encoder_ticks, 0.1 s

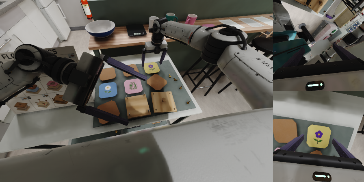R joints 84 17 -97 39 -88 77 21, 654 -226 61, 8 0 -100, 1 -100 0, 128. L joints 62 48 -62 124 -49 57 96, 262 -26 290, -41 -85 -34, 72 -52 46, 128. Torso joints 372. Base. Head -10 57. Camera 138 -13 527, 53 -10 -84, -18 -98 0
3009,2246,949,2487,1041,2919,2287,128,2749,2591,1348,3461,1491,2697,3141,128,372,0,0,2048,1929,2701

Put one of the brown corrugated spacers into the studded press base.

3009,2246,949,2486,1042,2919,2286,128,2840,2522,1271,3452,1350,2796,3130,128,372,0,0,2048,1930,2700
